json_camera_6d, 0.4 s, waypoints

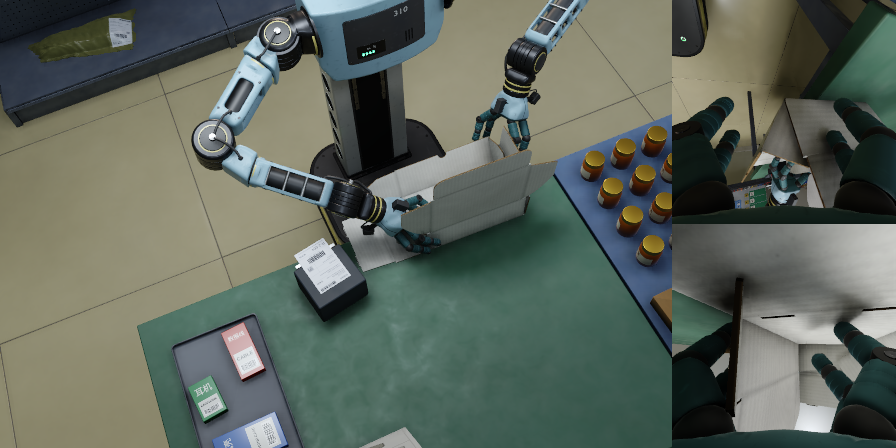R 209 9 1773, 86 27 43, 0 -84 54, 85, tips 18 -48 131, 19 54 129, -19 37 132, -19 -45 131. L 381 -184 1843, -18 83 52, 59 52 -63, 93, tips 19 54 131, 19 -55 131, -19 -55 131, -19 53 131. Base. Camera 2368, -12 -49 -86
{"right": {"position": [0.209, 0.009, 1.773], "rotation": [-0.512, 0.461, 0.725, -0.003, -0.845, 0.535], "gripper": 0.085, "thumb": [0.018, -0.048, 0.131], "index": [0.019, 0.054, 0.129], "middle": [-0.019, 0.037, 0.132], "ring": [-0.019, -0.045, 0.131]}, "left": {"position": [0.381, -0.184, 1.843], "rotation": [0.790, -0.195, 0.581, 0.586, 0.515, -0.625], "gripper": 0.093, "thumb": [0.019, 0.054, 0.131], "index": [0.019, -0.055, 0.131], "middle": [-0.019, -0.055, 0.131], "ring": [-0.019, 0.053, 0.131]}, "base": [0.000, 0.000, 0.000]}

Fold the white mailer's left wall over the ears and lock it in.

{"right": {"position": [0.211, 0.016, 1.784], "rotation": [-0.517, 0.487, 0.704, 0.006, -0.820, 0.572], "gripper": 0.071, "thumb": [0.018, -0.046, 0.131], "index": [0.019, 0.046, 0.131], "middle": [-0.019, 0.043, 0.131], "ring": [-0.019, -0.046, 0.131]}, "left": {"position": [0.379, -0.182, 1.842], "rotation": [0.784, -0.206, 0.586, 0.598, 0.504, -0.623], "gripper": 0.093, "thumb": [0.019, 0.054, 0.131], "index": [0.019, -0.055, 0.131], "middle": [-0.019, -0.055, 0.131], "ring": [-0.019, 0.053, 0.131]}, "base": [0.000, 0.000, 0.000]}
